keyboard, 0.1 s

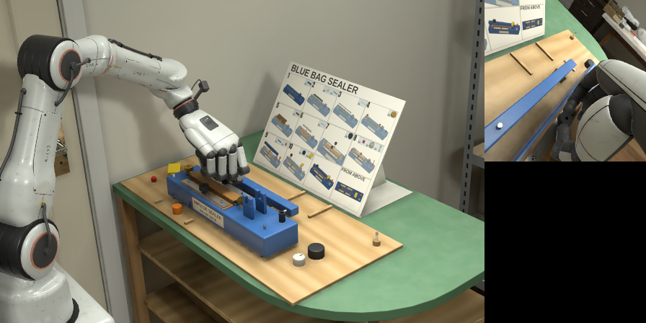R -94 879 1673, 1 100 -1, 79 -1 -61, 7, tips 23 46 154, 26 87 157, 9 63 99, -14 58 88, -30 58 79. Base. Camera 960, -2 44 90, 100 5 0

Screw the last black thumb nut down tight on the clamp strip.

> z6 thumb 0 -2 0 index 1 2 0
